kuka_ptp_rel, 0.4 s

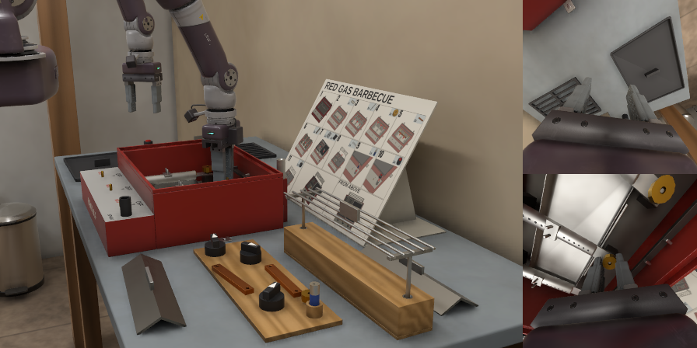R joints -24 63 28 60 -1 30 72, 489 -3 71, 0 -1 -100, 74 68 0, 24. L joints 30 35 32 90 0 24 21, 399 381 178, -1 -1 -100, -77 64 0, 64. Torso joints 853. Base. Camera 67 -1244 439, 37 89 -27, 92 -39 -2

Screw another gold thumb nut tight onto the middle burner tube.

R: PTP_REL {A1 -0.10, A2 0.07, A3 -0.07, A4 -0.09, A5 -0.02, A6 0.28, A7 6.07}
R: GRIP(13.7)
